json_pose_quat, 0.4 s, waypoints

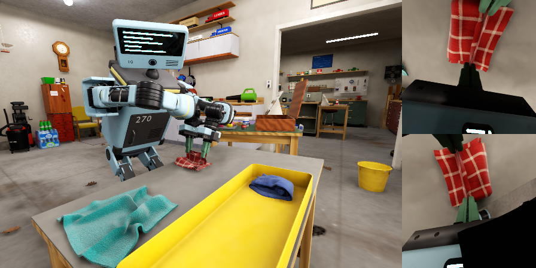R 385 23 52, 20 -34 -92, -9 -94 33, 2. L 495 12 51, -5 -33 -94, 5 94 -34, 3. Base. Camera 1050 -609 302, -67 72 -18, 74 67 -2
{"right": {"position": [0.385, 0.023, 0.052], "rotation": [0.173, 0.979, -0.025, 0.105], "gripper": 0.002}, "left": {"position": [0.495, 0.012, 0.051], "rotation": [0.018, -0.028, -0.985, 0.170], "gripper": 0.003}, "base": [0.000, 0.000, 0.000]}

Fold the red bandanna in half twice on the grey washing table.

{"right": {"position": [0.383, -0.008, 0.068], "rotation": [0.239, 0.965, -0.025, 0.104], "gripper": 0.000}, "left": {"position": [0.493, -0.018, 0.067], "rotation": [0.020, -0.029, -0.971, 0.235], "gripper": 0.000}}
